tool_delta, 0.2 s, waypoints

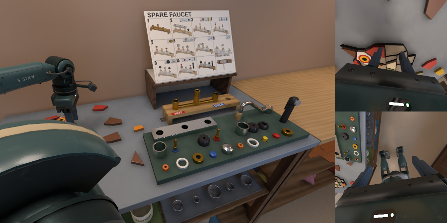R 259 83 105, 0 100 0, 71 0 -71, 110. L -363 368 470, -11 99 -6, 28 -3 -96, 47. Base. Head 45 34. Camera 435, 0 57 82, 100 0 0

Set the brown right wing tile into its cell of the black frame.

R500500500 L598477495503511528503 B499500500
